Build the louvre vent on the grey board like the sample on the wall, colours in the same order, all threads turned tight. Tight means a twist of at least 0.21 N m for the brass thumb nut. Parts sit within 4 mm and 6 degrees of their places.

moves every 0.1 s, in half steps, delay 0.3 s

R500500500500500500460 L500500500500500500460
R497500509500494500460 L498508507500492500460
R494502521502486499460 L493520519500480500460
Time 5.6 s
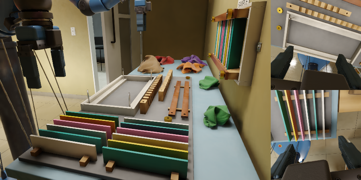C519 R442533362500600500483500402094e382495411 L506506481500600500482500402094e436472512

R487508546504470499500 L487542540500460500460
R479512574504450499460 L482566562500436500460
R472516597503434497460 L474586577500418500472
R470516610505426496460 L473594586499410498500
R467516615507420496473 L471598589500406500500
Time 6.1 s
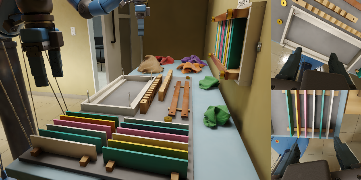C519 R440535369500600502500502400067e380497414 L504513487500600500506500400053e434476515

R467514615506420494500 L473598586500406500500
R467512615508420493500 L473596582500410500500
R467508615508420493500 L476590577500414500500
R469506608506424492500 L482570562500432500500
R473506601506430492500 L486546542502454499500
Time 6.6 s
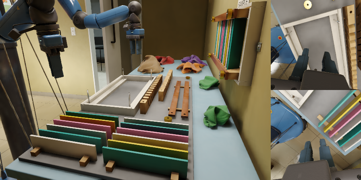C519 R431539400502600507567504426018e363502429 L497540511500600500580500440032e421489528

R478504578506446492500 L492524521502476499500
R486502548505466494500 L498508507
R493502523503482497500
L501498497500500500500
R501500502
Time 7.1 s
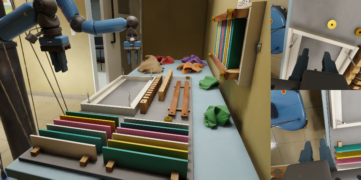C519 R424540426503599513598500479018e348502434 L493554524500600500598500483032e414493534

L500500500
hold
hold
hold
B503500499
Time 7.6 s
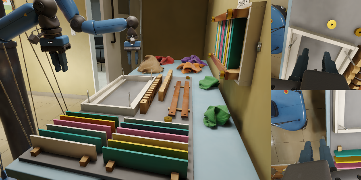C519 R424540428503599514599499484018e346502435 L493554523500600500598500483032e414493534

B509499497
B516498495
L504502499500500500500 B521497493
B525497492
B529496490
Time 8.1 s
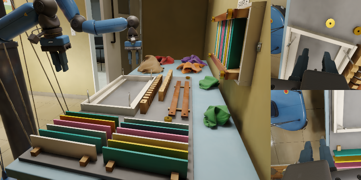C519 R425540427503599514599499484018e347502434 L495553522500600500598500482032e416493533

B532495489
B534495489
B535496489
B535496488
B534495488
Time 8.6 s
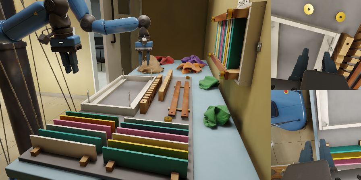C519 R438540419503599514598499480018e359502429 L512554511500600500598500478032e431493526

B532495489
B530496490
B526497491
B521497493
B516498495
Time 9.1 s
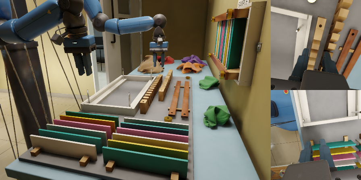C519 R453541409504599514597500476018e375502423 L531554498500600500597500474032e451493516

B510499497
B504500498
hold
hold
hold
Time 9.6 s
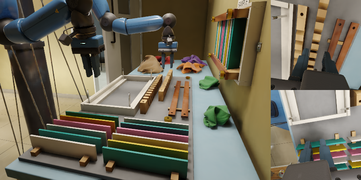C519 R461541404504599514597500474018e384502419 L540554491500600500596500472032e462493510

hold
hold
L502514499
L500528500
L500550500
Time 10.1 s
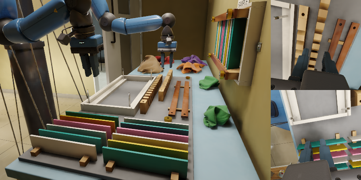C519 R460540404504599514596499474018e383502419 L539554492500600500596500472032e462493510

L500568500
L500568500
L502556499
L502542499
L500528500500500500468
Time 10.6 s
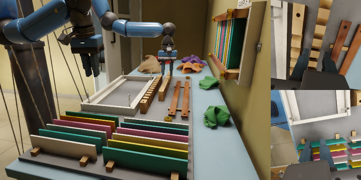C519 R460540404504599514596499474018e384502419 L539567491499600500596500472032e463492510

L500512500
hold
L498500501
hold
hold
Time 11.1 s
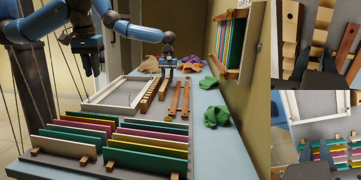C519 R460540404504599514596500474018e384502419 L540575491500600500596500472032e466491509

L500498500
L500484500
L500464500
L499432498500502500500
L493408499500506500500
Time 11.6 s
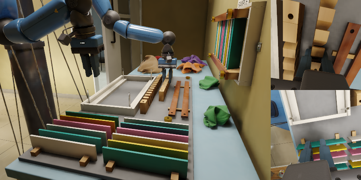C519 R460540404504599514596500474018e384502419 L540575491500600500596500472022e466491509

L477412497500524500500
L462430493500544500500
L449456489500558500500
L445478489500566500500
L441492491501568502500
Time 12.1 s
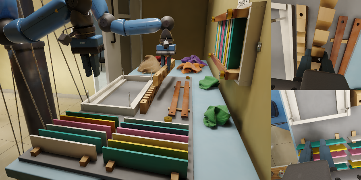C519 R460540404504599514596500474018e384502419 L537555491500600500592500460022e460494510

L441498489501568502500
L442500488500568500500
L442498488500566500500
L441498491500566500500
L443498490500568500500
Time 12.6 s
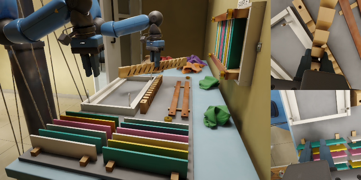C519 R460540404504599514596500474018e384502419 L521551488500600500549500413022e447499512

L443500490500568500500
L442500488500566500500
L442498488501566502500
L443498490501568502500
L441500491500566500500
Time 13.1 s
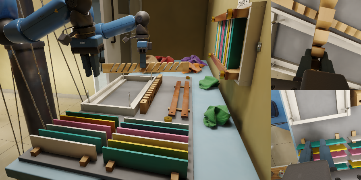C519 R460540404504599514596500474018e384502419 L505551485500600500486500401022e433502515

L441500491500566500500
L443498490500568500500
L443498490498566501500
L442498488499566503500
L442498488501568502500
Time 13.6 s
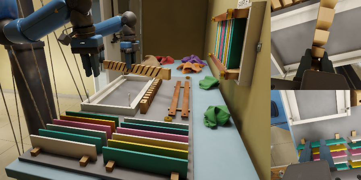C519 R460540404504599514596500474018e384502419 L489551482500600501428501430022e421502521

L443498490500568500500
L443500490500566500500
L446500491500560500500
L453498492498554501500
L466498493498540501500
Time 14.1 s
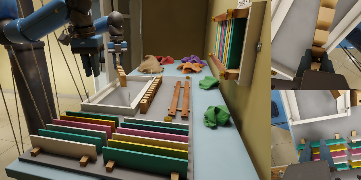C519 R460540404504599514596500474018e384502419 L473551479500600500401500489022e412501528

L479500496500524500500
L490498498500510500500
hold
hold
L501504502500500500500
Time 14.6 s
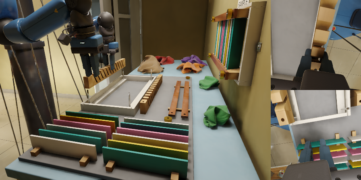C519 R460540404504599514596499474018e384502419 L463551477500600500404500528022e409500535

L499508503
L498512501
L498516501
L502518499502500505500
L504518498504500509500
L501514497503500507500
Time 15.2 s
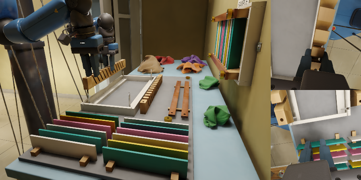C519 R460540404504599514596499474018e384502419 L463553477500600500404500528022e408499535

L502510499
L502504504
L502500505
L502500504
L502502504499500498500
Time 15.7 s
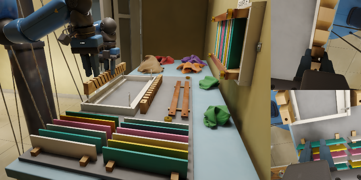C519 R460540404504599514596500474018e384502419 L464558477495600503404494528022e410500533

L501504502498500496500
L499504498499500494500
L499502498498500495500
hold
hold
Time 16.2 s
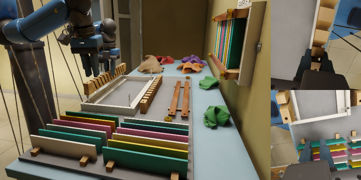C519 R460540404504599514596499474018e384502419 L464558477496600502404495528022e409500533

hold
hold
L500514500
L498530501499500498500
L498544501
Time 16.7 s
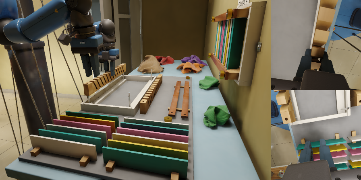C519 R460540404504599514596499474018e384502419 L463559477499600501404498528022e409500535

L498550501499500498500
L500542500
L500528500500500500510
L500512500
hold
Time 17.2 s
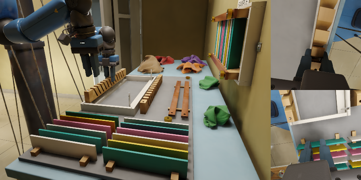C519 R460540404504599514596499474018e384502419 L463568477500600500404500528022e409500535

hold
L500496500
L500482500
L500464500
L500438500
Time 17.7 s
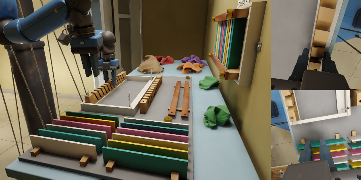C519 R460540404504599514596499474018e384502419 L463572477500600500404500528032e409500534

L506422499
L530438493
L555466487
L580494483
L598510479
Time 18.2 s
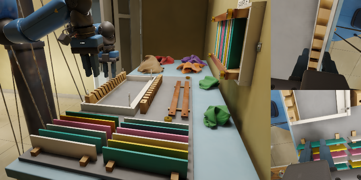C519 R460540404504599514596499474018e384502419 L464559477500600500404500528032e409500535

L603514477
L601514477
L601514477
L600514478
L598514479
